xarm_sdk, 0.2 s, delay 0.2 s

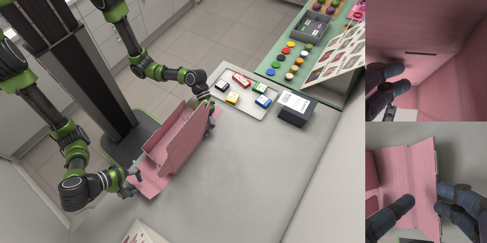R 548 -219 73, 23 25 -94, 7 -97 -24, 22, tips 0 -21 145, 12 20 147, -12 16 146. L 581 119 27, 23 -71 -66, 97 23 10, 47, tips 0 36 145, 12 -32 144, -12 -24 145. Base. Camera 850 -193 844, -38 33 -87, 76 64 -9
right.set_servo_cartesian([547.9, -219.4, 72.6, -165.5, -13.8, 0.5])
right.set_gripper_position(150)
right.move_thumb(0.0, -21.4, 145.4)
right.move_index(11.5, 20.1, 146.6)
right.move_middle(-11.5, 15.8, 146.0)
left.set_servo_cartesian([580.5, 118.7, 27.3, 171.4, 48.2, 96.8])
left.set_gripper_position(314)
left.move_thumb(0.0, 35.5, 145.1)
left.move_index(11.5, -32.0, 144.2)
left.move_middle(-11.5, -24.4, 145.5)
base.move(0.0, 0.0, 0.0)

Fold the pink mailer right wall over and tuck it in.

right.set_servo_cartesian([550.5, -250.0, 39.4, -147.6, -12.3, -4.3])
right.set_gripper_position(137)
right.move_thumb(0.0, -21.6, 145.1)
right.move_index(11.5, 19.7, 146.0)
right.move_middle(-11.5, 15.3, 145.9)
left.set_servo_cartesian([580.2, 118.1, 13.3, 170.1, 47.5, 95.7])
left.set_gripper_position(214)
left.move_thumb(0.0, 29.5, 145.1)
left.move_index(11.5, -27.0, 146.0)
left.move_middle(-11.5, -25.4, 146.5)
base.move(0.0, 0.1, 0.0)
